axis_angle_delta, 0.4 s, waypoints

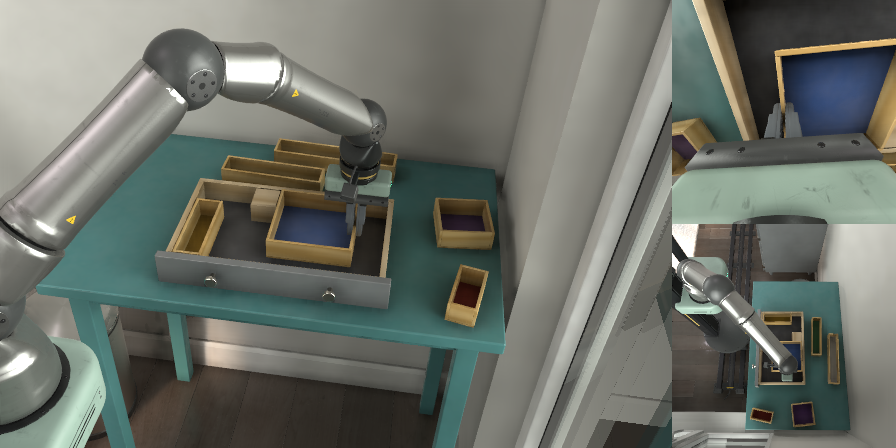R 490 -427 43, 0 1 -100, -1 100 1, 4. Camera -508 -500 884, 76 8 -64, 14 -99 4

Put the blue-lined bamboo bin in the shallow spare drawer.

position: 0.0 0.0 -0.3; rotation: 0.97 -0.25 0.04 0.2; gripper: 0.0
